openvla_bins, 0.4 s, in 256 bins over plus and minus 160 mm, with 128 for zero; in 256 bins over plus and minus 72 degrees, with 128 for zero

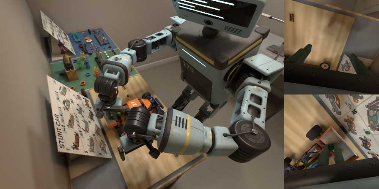R -148 110 721, -4 68 73, -100 -4 -1, 15. L -22 224 589, -4 68 73, -88 33 -35, 110. Base. Camera 742, 4 -68 -73

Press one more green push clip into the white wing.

128 134 135 128 128 128 0 128 128 128 128 128 128 255 128 128 128
